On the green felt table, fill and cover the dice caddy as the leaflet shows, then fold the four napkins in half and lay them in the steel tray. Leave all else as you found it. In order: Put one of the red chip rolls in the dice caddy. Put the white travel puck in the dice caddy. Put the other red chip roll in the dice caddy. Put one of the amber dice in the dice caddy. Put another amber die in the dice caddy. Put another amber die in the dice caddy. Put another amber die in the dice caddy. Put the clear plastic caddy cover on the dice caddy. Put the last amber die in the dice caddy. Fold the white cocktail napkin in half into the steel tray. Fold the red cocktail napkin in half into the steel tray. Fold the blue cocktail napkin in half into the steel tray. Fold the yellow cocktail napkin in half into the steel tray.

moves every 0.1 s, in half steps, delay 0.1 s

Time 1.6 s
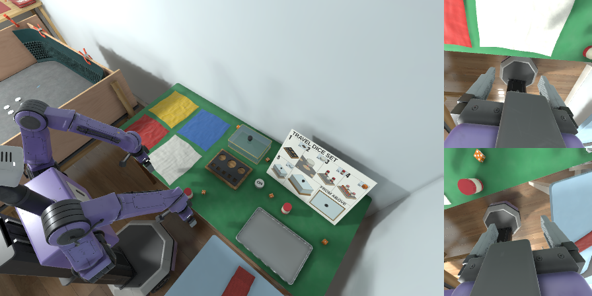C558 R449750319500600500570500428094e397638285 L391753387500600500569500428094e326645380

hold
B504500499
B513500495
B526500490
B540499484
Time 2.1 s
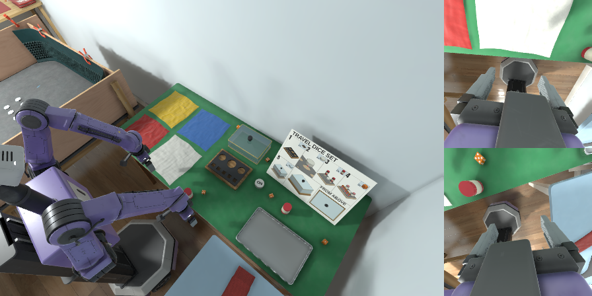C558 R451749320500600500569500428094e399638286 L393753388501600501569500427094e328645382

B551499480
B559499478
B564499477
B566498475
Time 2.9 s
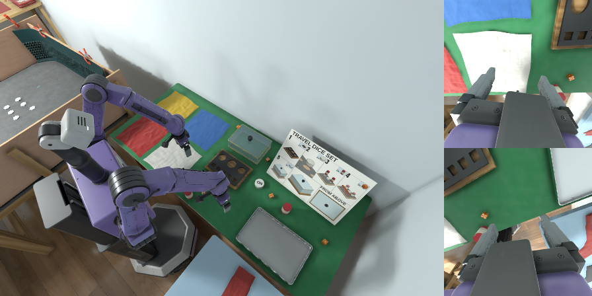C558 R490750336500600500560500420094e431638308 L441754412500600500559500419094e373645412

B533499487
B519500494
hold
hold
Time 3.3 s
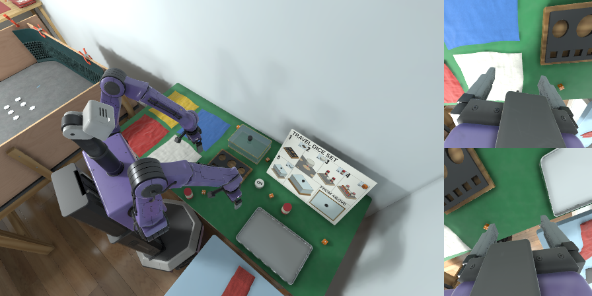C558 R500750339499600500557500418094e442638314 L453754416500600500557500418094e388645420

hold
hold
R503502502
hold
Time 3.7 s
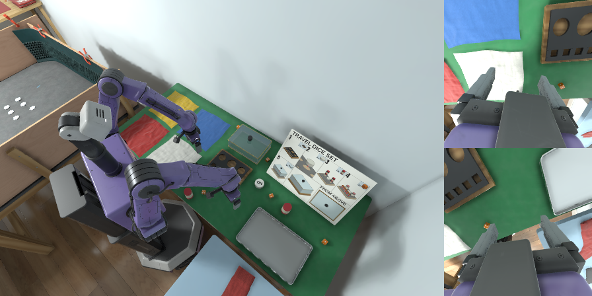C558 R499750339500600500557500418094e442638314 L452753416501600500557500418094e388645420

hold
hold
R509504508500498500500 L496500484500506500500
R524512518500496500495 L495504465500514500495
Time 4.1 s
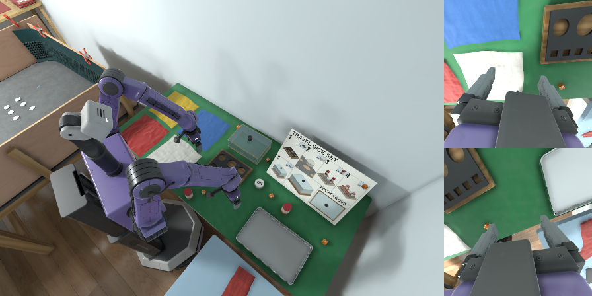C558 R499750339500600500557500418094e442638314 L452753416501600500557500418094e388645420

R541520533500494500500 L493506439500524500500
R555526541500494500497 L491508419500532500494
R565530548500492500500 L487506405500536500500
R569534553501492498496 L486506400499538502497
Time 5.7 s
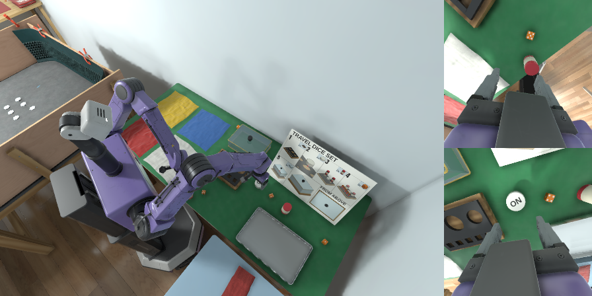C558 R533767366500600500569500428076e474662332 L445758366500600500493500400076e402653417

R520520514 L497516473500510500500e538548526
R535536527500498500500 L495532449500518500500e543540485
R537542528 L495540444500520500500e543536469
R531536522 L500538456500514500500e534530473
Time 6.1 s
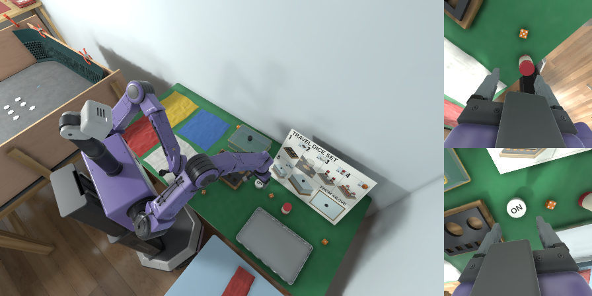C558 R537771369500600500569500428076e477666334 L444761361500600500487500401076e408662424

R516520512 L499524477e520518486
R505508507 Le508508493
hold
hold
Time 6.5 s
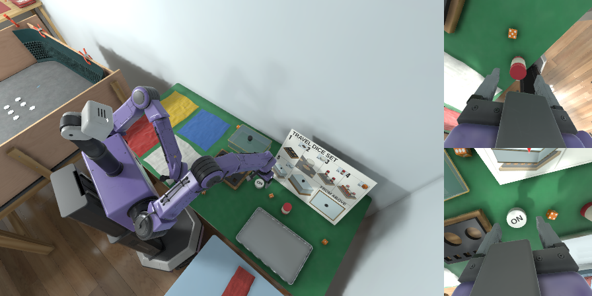C558 R540775371500600500570500428076e480673336 L445765356500600500482500402076e413666420

hold
R500504500500500500497 L501506498500500500495
R499508502 L500512500
R496514502500500500495 L500522500500500500495
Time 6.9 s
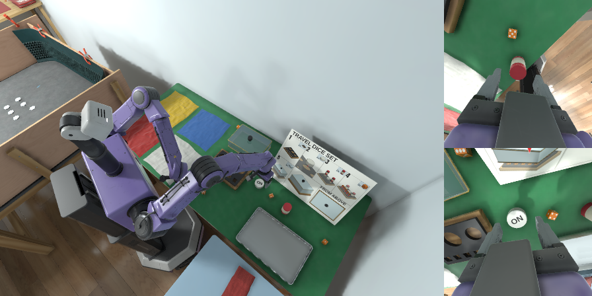C558 R540775371500600500570500428073e480673336 L445766356500600500482500402071e413666420

R496520502 L502530501
R497528501499500502496 L503536499500500500495
R497530501499500502495 L503540499
R499528502 L500538500500500500495
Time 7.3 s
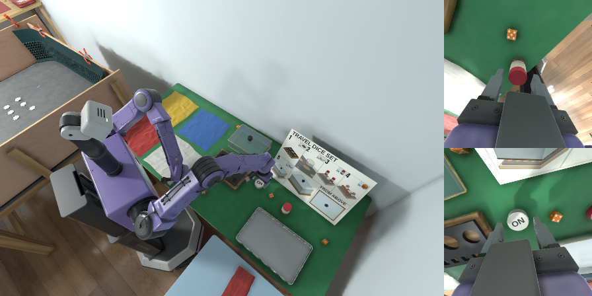C558 R540779371500600500570500428063e481675336 L445771356500600500482500402061e415668418

R499526502 L497536501500500500494e515520495
R499520502 L498528499
R498516499 L500522500
hold
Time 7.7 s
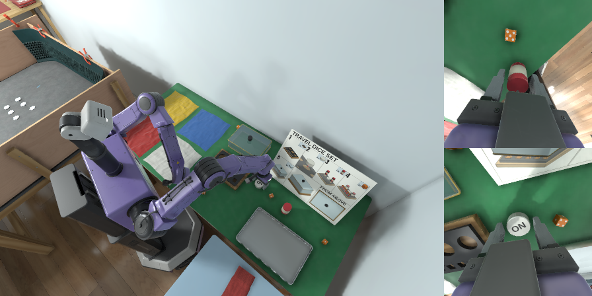C558 R539784371500600500570500428063e482678337 L445778356500600500482500402055e417671417

hold
hold
R500498500500500500495 L499500502500500500495
hold
R500500500500500500495 L500500500500500500495
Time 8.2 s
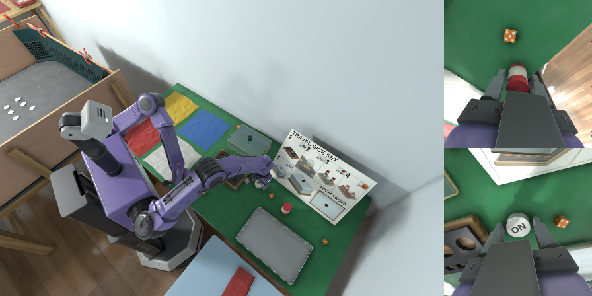C558 R539784371500600500570500428058e482678337 L445779356500600500482500402049e418672416

hold
R500500500500500500495 L500498500500500500495
hold
R499500502500500500495 L500500500500500500495
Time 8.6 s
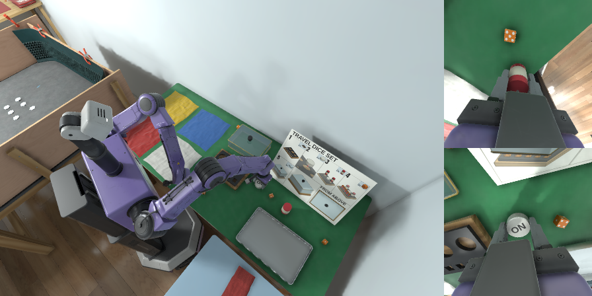C558 R539784371500600500570500428048e482678337 L445779356500600500482500402040e418672416

L500500500
R500500500501500498495 L500500500500500500495
hold
hold
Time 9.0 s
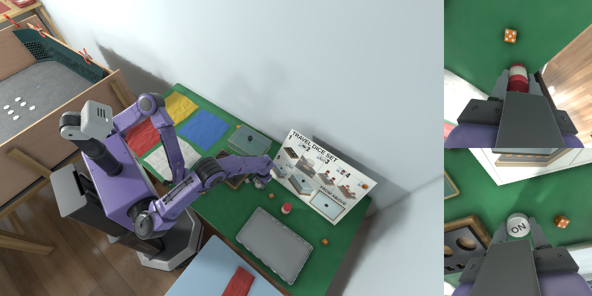C558 R539784371500600500570500428047e482678337 L445778356500600500482500402039e418672416

R500500500 L500500500500500500504
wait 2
R499488502
R496476502
R494458506
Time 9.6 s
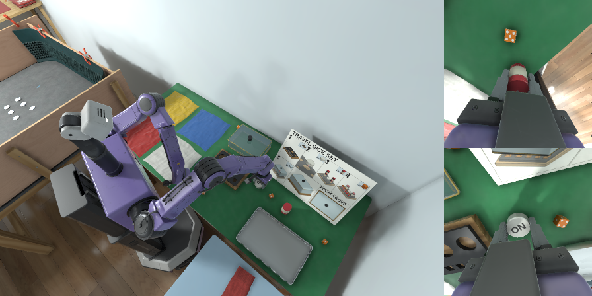C558 R539783371500600500570500428047e482678337 L445778356500600500482500402039e418672416

R487450511499498502500
R470452524
R451464537
R437478549500498500500
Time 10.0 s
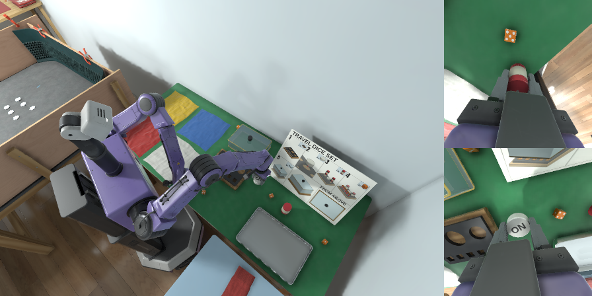C558 R536775374500600500570500429047e479673337 L445778356500600500482500402039e418672416

R429486556500496500500
R423492562
R420494563499496502500
R421494561500496500500
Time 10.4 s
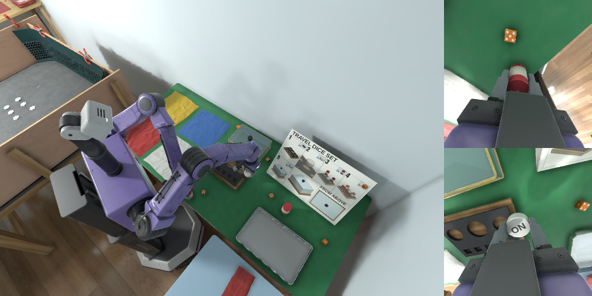C558 R523772384500600500571500430047e471668342 L445778356500600500482500402039e418672416

R423496558500496500500
R431500553e476494514
R440508549501498503500e494502506
R455514539e502506504
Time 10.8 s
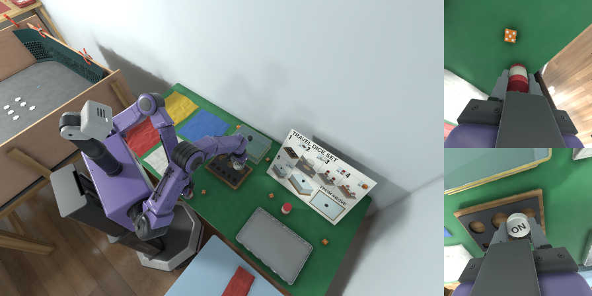C558 R509772395500600499573499432047e464666347 L445778356500600500482500402039e418672416

R463518532e503510506
R473518524e503510506
R479514516e505508503
R491508508e504504500
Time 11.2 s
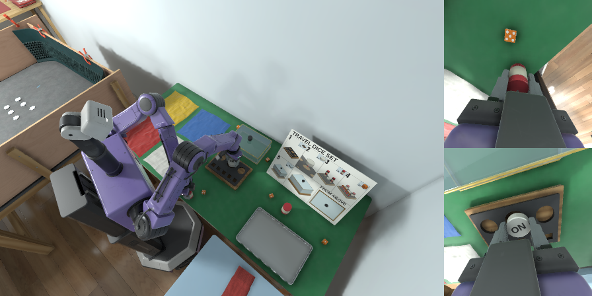C558 R503775400499600500573500432047e464667348 L445778356500600500482500402039e418672416

Re503502499
hold
hold
R498502499
R496506500
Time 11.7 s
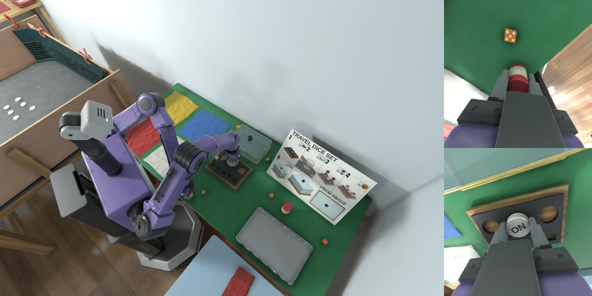C558 R502776401499600500573500432047e465668348 L445778356500600500482500402039e418672416

R496508500
R497508501
R500508500
R500510500
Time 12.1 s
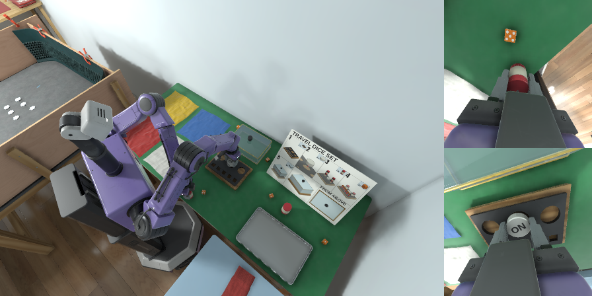C558 R502777401499600500573500432047e465669348 L445778356500600500482500402039e418672416

R500510500
R497512501
R499510502
R499506502
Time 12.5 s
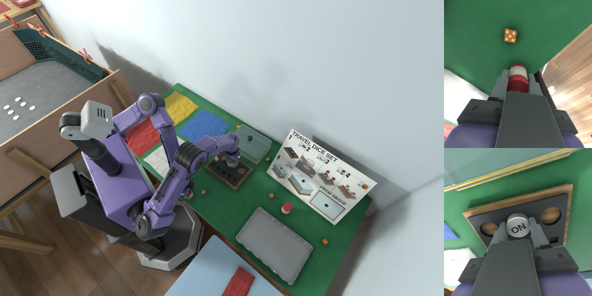C558 R502779401500600499573500432047e465670349 L445778356500600500482500402039e418672416

R499504502
R499504502
hold
hold
R499504502500500500515
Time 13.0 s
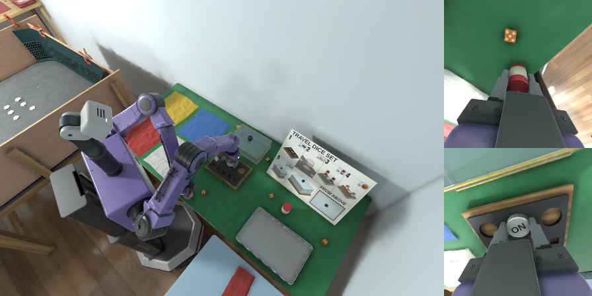C558 R502780401500600499573500432047e465670349 L445779356500600500482500402039e418672416

hold
hold
R500502500
hold
hold
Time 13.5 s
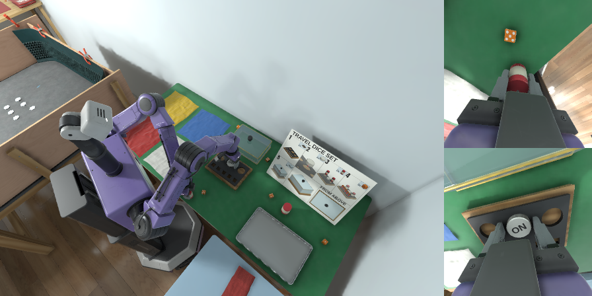C558 R502780401500600500573500432062e465670349 L445778356500600500482500402039e418672416

R500490500
R501476498
R506456494
R512442486500502500503 L500498500
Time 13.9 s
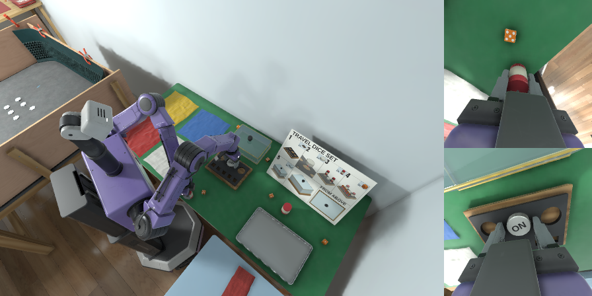C558 R502778401500600500573500432062e465669349 L445778356500600500482500402039e418672416

R529442470500504500500 L500488500
R545446454500506500500 L500474500
R560456440500508500500 L504456505
R566464432500508500500 L508448509500498500500
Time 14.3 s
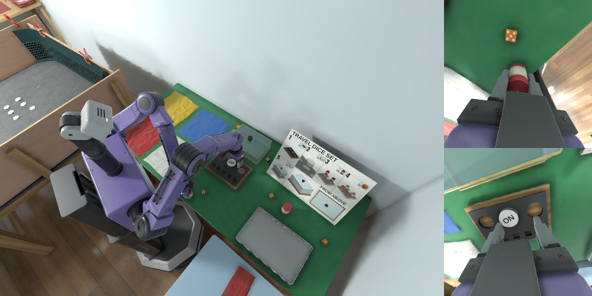C558 R507767395500600500572500430065e465663344 L445776356500600500482500402039e417671417

R570476429500510500500 L523450529500494500500e481486533
R573486429500512500503 L538464547500490500500e483496541
R574494427500514500500 L552478566500486500500e488506546
R577498426500514500500 L560488576500484500500e489510544
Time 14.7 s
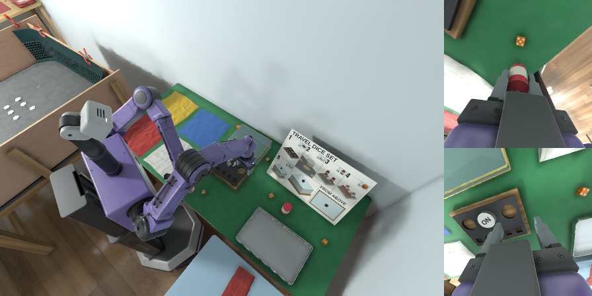C558 R520763382500600500567501425068e470660335 L450768362500600500486500401039e414668422

R577498426498514499500 L563492580500484500500
R575498425498514499500 L564494582500484500500
R574498427500514500500 L564494582500484500500
R574500427500514500500 L564494582500482500500e496520532
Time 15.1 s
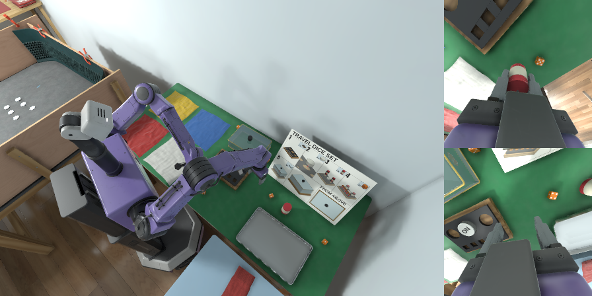C558 R534763369500600500560500420068e476662329 L461767377500600499497499400039e412670430

R577498426501514498500 L565494583501482498500e498522529
R575500425498514499500 L564494582501482498500e500524525
R575498425498514499500 L565494581501484498500e503524518
R572500426498514499500 L564494578500484500500e506526513
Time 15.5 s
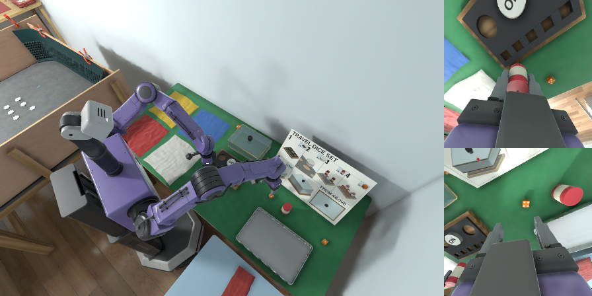C558 R548763355500600500552500415068e482666322 L473766392500600500508500400039e411674435

R570502429501514498500 L559500575500486500500e507526511
R566506432501512498500 L554506567500486500500e512530507
R562510439500512500500 L546514556501488498500
R554514446500510500500 L540520546501490498500
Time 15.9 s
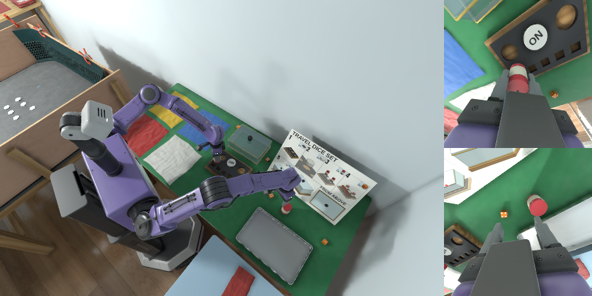C558 R561763343500600500545500411068e488672316 L484766405499600499517499401039e413679437

R543514458 L531518534501494498500
R529510468499504497500 L523514525500496500500
R514504483
hold
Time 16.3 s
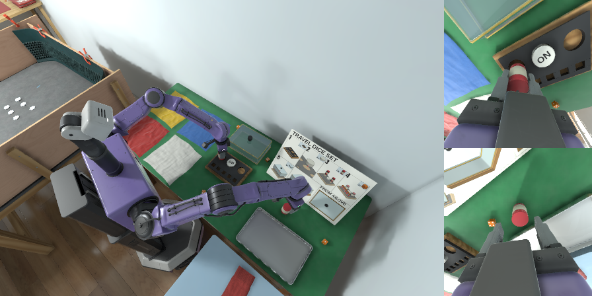C558 R568766335500600500541500409068e493680313 L489770411500600500521500402039e415684437

R500498500500500500500 L499498502
hold
hold
hold
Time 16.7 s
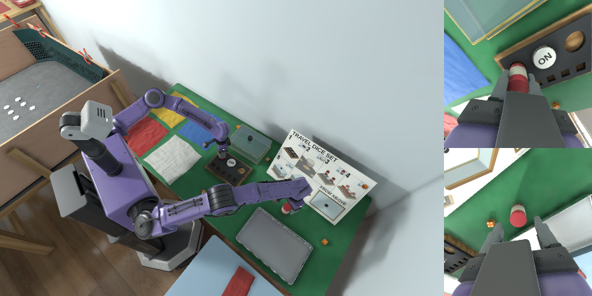C558 R569766335500600500541500409068e493680313 L489770412500600500521500402039e415684437

hold
L498498499
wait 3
R500504500 L500500500
R500508500500500500495 L500502500
R500516500 L500506500
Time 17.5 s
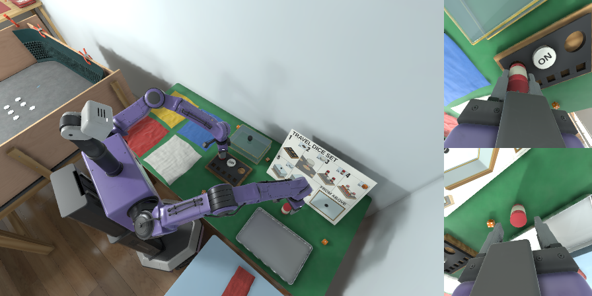C558 R569766335500600500541500409068e493681313 L489770412500600500521500402039e415685437

R502522501500502500496 L500506500
R503528499 L500508500
R502530501500500500497 L500506500
R500530500 L499508502
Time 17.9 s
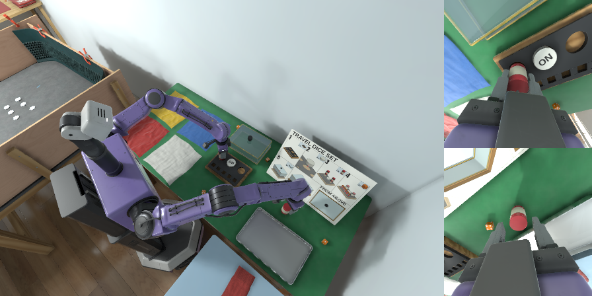C558 R569770335500600500540500409060e494683314 L489771412500600500521500402039e416685437

R500532500 L500506500
R500530500 L500506500
R500526500 L500504500
R500520500 L500504500
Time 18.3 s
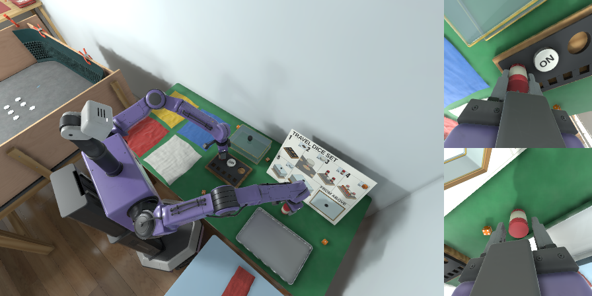C558 R569775335500600500541500409057e495687314 L489773412500600500521500402039e416686437

R500514500500500500497 L498504499
R498508499500500500497
hold
hold
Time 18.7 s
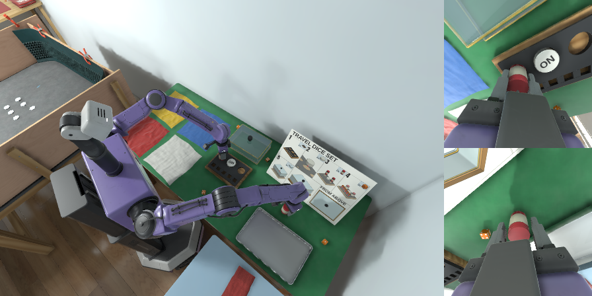C558 R569779335500600500541500409054e496689315 L489774412500600500521500402039e416686437

hold
R500498500500500500495
hold
R500498500500500500495
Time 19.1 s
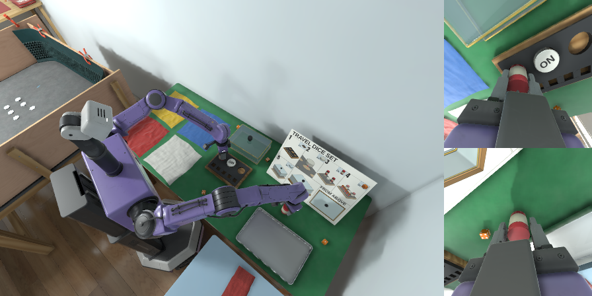C558 R569779335500600500541500409049e495688315 L489774412500600500521500402039e416686437

R500500500
R500500500500500500495
hold
R500500500500500500495
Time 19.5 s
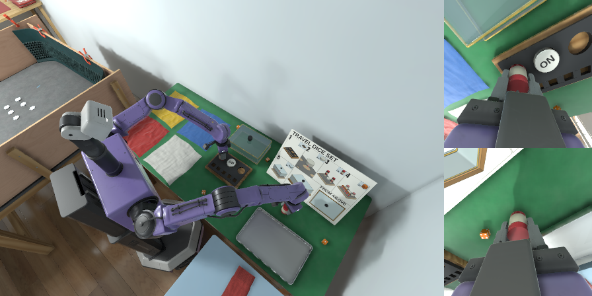C558 R569779335500600500541500409039e495689315 L489774412500600500521500402039e416686437

hold
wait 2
L500500500500500500517
hold
hold
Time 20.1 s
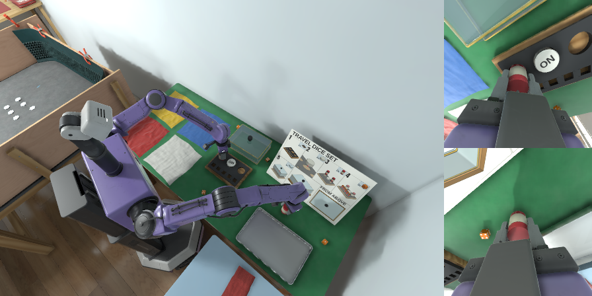C558 R569779335500600500541500409039e496689315 L489774412500600500521500402041e416686437

hold
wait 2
R500488500 L500488500
R499474502 L500474500
R495456504 L497454498e488478505
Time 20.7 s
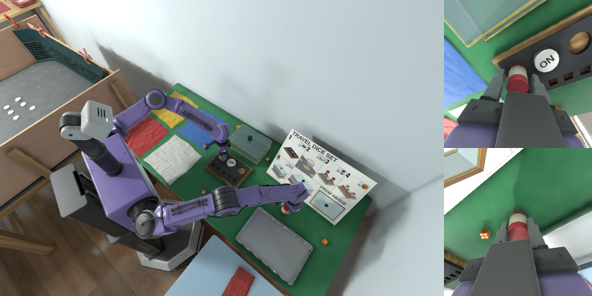C558 R569778335500600500541500409039e495688315 L490773412500600500521500402056e416686437

R488446509 L492442493500500500497e486474504
R474448525500496500500 L482444478500504500500e485468503
R460460542500492500500 L472456461500508500496e486464497
R444476558500488500500 L459474440500512500500e488464493
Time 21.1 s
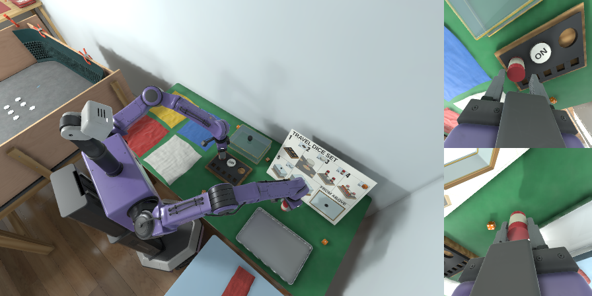C558 R566769337500600500542500409039e493682314 L488764409500600500520500402050e414681437

R435486566500488500500 L450488426500514500497e491470488
R427490571500486500500 L450502414500516500500e497476482
R426492573500486500500 L452512410500516500500e505484475
R428492574500486500500 L457522409500518500500e515494469
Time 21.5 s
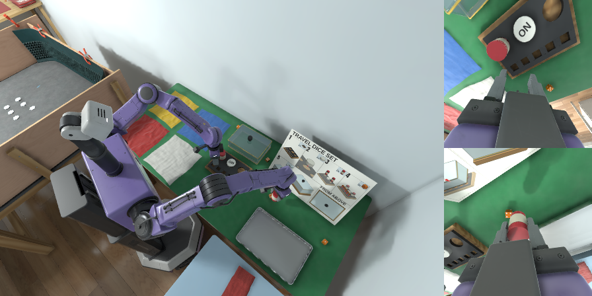C558 R555767350500600500549500413039e488673319 L480762396501600500511500401047e412675435

R429494572500488500500 L460528408500518500495e519500467
R428494574500486500500 L461532407499520502500e522504462
R428494574500486500500 L462532409499520502500e522506457
R428494574500486500500 L462532409500520500500e523508456
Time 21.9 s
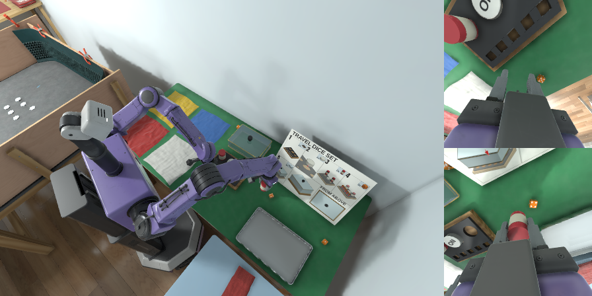C558 R542766363501600500557499418039e481667325 L472767379500600500499500400042e415675429

R429494572499486502500 L463532415500518500500e523512456
R430494571500488500500 L469536425500514500500
R434498568502488501500 L475538439500508500497
R439504562502490501500 L482534460
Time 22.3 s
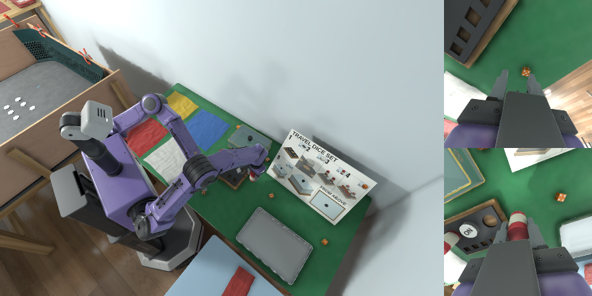C558 R529766376501600499563499422039e475664332 L466773364500600501489501401042e419677421

R445510556499490502500 L486528476498502499500
R453516547500492500500 L494516490
R459518543500492500500
R468516532 L500500500
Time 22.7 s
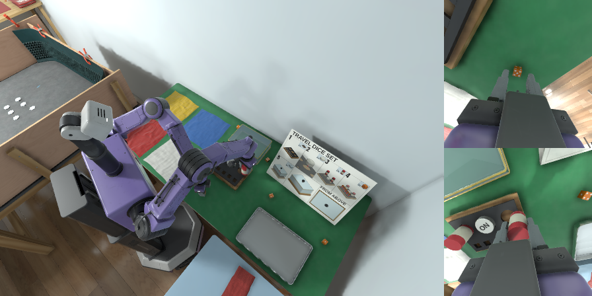C558 R519768386500600500568499426039e471664338 L464778359500600500487500401039e421678416

R475512523500496500500
R487504511
R495500504
R499498502
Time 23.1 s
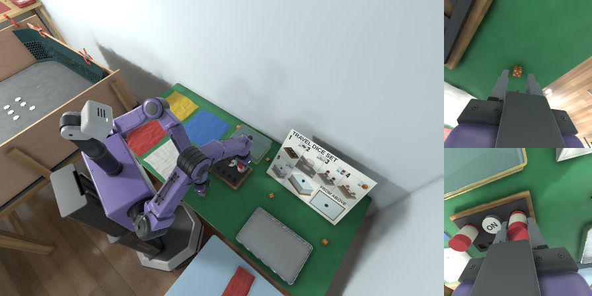C558 R515770390500600499569499428039e469665341 L464778359500600500487500401039e421679416

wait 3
R500500500 L500502500
R502502501 L500506500500500500496
R502504501 L500512500
R500506500 L499516502500502500497
